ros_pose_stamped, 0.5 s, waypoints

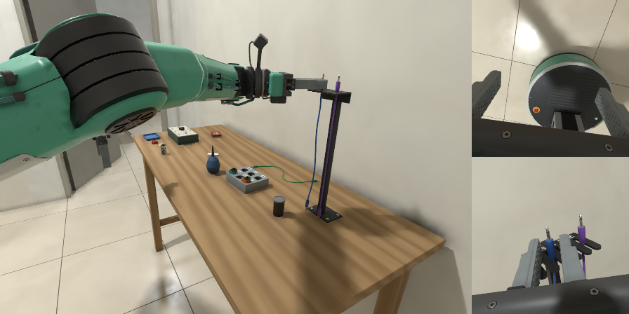R 900 -210 365, 83 -56 0, -56 -83 2, 22. L 454 211 130, 0 0 -100, 0 -100 0, 110. Camera 399 -635 427, 50 78 -37, 84 -53 1
right_pose: {position: {x: 0.8999, y: -0.2104, z: 0.3647}, orientation: {x: 0.679, y: -0.199, z: 0.674, w: 0.213}}
right_gripper: {position: 0.0215}
left_pose: {position: {x: 0.4542, y: 0.2112, z: 0.1298}, orientation: {x: 1.000, y: 0.000, z: -0.001, w: 0.000}}
left_gripper: {position: 0.1100}

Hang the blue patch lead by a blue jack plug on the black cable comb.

right_pose: {position: {x: 0.8443, y: -0.1729, z: 0.3719}, orientation: {x: 0.679, y: -0.199, z: 0.674, w: 0.213}}
left_pose: {position: {x: 0.4542, y: 0.2110, z: 0.1298}, orientation: {x: 1.000, y: 0.000, z: -0.001, w: 0.000}}
